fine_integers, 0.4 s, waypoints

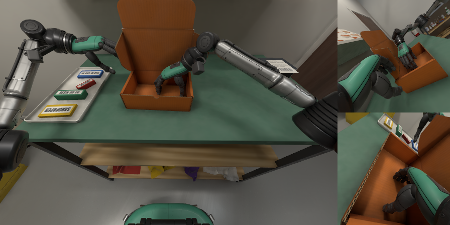R 582 -5 837, 1 1 -100, 21 98 2, 81, tips 15 -2 124, 21 94 125, 4 95 125, -12 95 122, -27 95 107. L 623 195 933, 12 -56 -82, -3 82 -57, 49, tips 15 -14 124, 20 -77 125, 4 -79 125, -13 -80 121, -28 -82 109. Base. Head 0 33. Camera 213 1 1148, 64 0 -77, 0 -100 0
58181,-482,83671,3299,31129,221,8098,1533,-173,12434,2089,9398,12514,409,9451,12533,-1232,9528,12155,-2746,9481,10710,62282,19482,93332,-1034,28956,-9035,4932,1543,-1366,12399,1996,-7664,12516,427,-7933,12547,-1270,-7974,12133,-2767,-8176,10944,0,0,0,3,5742

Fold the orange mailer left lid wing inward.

58246,-647,82211,3252,31226,93,6612,1335,523,12434,2036,9313,12529,410,9347,12533,-1234,9532,12161,-2779,9598,10697,59237,14454,93174,-703,29067,-9084,5094,1581,-1323,12392,2143,-7910,12523,435,-7963,12549,-1266,-8012,12130,-2691,-8221,10868,5,-5,-3,7,5741
